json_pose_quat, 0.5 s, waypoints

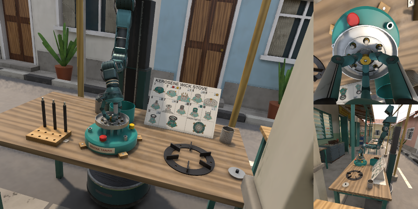R 474 162 135, 0 0 -100, -69 -72 0, 23, tips 0 -19 151, 16 9 151, -19 11 153. Base. Camera 1309 621 595, -89 -26 -36, -32 94 12
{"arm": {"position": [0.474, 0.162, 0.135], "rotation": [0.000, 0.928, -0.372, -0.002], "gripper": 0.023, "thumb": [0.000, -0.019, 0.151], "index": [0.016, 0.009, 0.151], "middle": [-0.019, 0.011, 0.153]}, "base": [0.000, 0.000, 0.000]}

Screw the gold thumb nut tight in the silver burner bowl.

{"arm": {"position": [0.472, 0.163, 0.135], "rotation": [0.001, 0.932, -0.362, -0.001], "gripper": 0.031, "thumb": [0.000, -0.023, 0.151], "index": [0.020, 0.011, 0.151], "middle": [-0.022, 0.013, 0.152]}}
